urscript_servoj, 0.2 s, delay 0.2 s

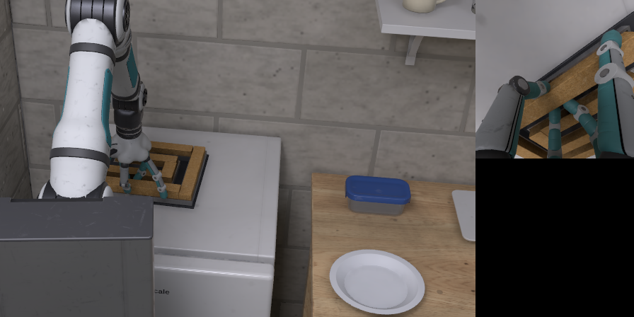R joints 7 38 107 3 30 2, 591 -61 892, 8 2 -100, 97 -21 8, 27, tips 0 -24 147, 95 -31 143, 13 16 146, -12 16 146, -89 -29 145. Torso joints 731. Base. Camera -1001 -148 2016, 83 -9 -55, -8 -100 5
servoj([0.1289, 0.6626, 1.8665, 0.0525, 0.5310, 0.0377])
rq_move(211)
set_thumb([0.000, -0.024, 0.147])
set_index([0.095, -0.031, 0.143])
set_middle([0.013, 0.016, 0.146])
set_ring([-0.012, 0.016, 0.146])
set_little([-0.089, -0.029, 0.145])
set_torso([0.731])
set_base([0.000, 0.000, 0.0000])

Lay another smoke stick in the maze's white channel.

servoj([0.1183, 0.6871, 1.8488, 0.0194, 0.5371, 0.0757])
rq_move(235)
set_thumb([0.000, -0.006, 0.137])
set_index([0.100, -0.033, 0.140])
set_middle([0.012, 0.003, 0.141])
set_ring([-0.013, 0.002, 0.141])
set_base([0.000, 0.000, -0.0001])
